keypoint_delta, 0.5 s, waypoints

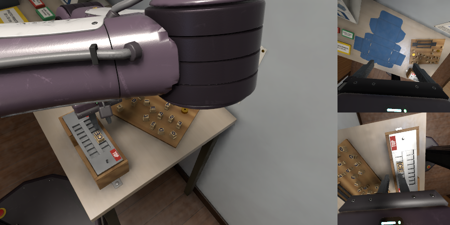R -137 524 360, 0 100 0, -83 0 -55, 25. L -226 239 747, 0 100 0, 82 0 -57, 110. Base. Camera 635, 7 79 61, 100 -8 0

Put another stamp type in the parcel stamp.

R595539629508500480494500518 L500501501 B500500500
